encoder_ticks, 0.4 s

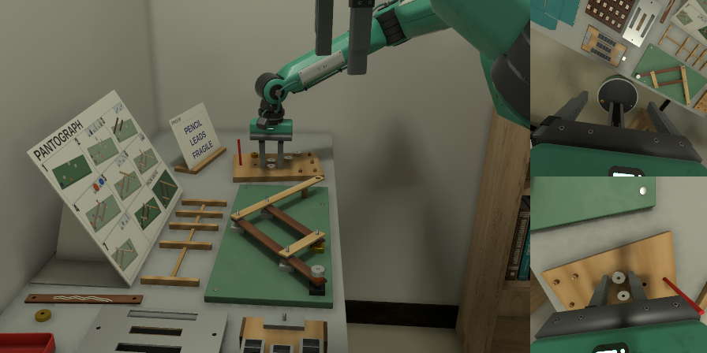R joints -7 76 -17 93 -107 67 115, 419 -617 814, 0 -1 -100, 96 -29 0, 35. L joints 91 26 -65 108 100 -114 85, 493 73 1237, 0 0 -100, 0 -100 0, 110. Torso joints 718. Base. Camera 723 698 1361, -20 -90 -40, -98 21 0
1969,2908,1857,3101,826,2816,3352,35,3086,2343,1309,3279,3181,753,3010,110,718,0,0,2048

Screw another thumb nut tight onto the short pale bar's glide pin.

1971,2906,1856,3098,826,2818,3349,0,3086,2343,1309,3279,3181,753,3010,110,718,0,0,2048
